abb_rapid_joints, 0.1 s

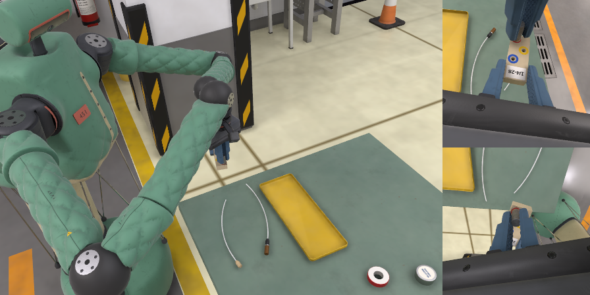R joints 84 45 -72 121 -87 104 114, 639 -139 217, 0 0 -100, -62 -78 0, 12. L joints 62 38 -63 131 62 -55 -162, 613 -86 196, 29 -79 -54, -94 -34 0, 31. Torso joints 590. Camera 868 -980 984, -20 74 -64, 98 19 -9
T_ROB_R: MoveAbsJ [84.3,45.0,-72.3,121.3,-86.7,103.6,114.4], vmax, fine, tool0;
T_ROB_R: g_MoveTo 11.7;
T_ROB_L: MoveAbsJ [62.1,37.7,-63.2,131.0,61.7,-55.0,-161.8], vmax, fine, tool0;
T_ROB_L: g_MoveTo 31.3;
Set_torso [589.6];

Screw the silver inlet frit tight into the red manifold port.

T_ROB_R: MoveAbsJ [85.7,45.2,-73.2,121.2,-85.8,103.1,140.3], vmax, fine, tool0;
T_ROB_R: g_MoveTo 0.0;
T_ROB_L: MoveAbsJ [62.5,37.6,-62.9,131.1,62.2,-55.1,-161.9], vmax, fine, tool0;
T_ROB_L: g_MoveTo 0.0;
Set_torso [584.2];
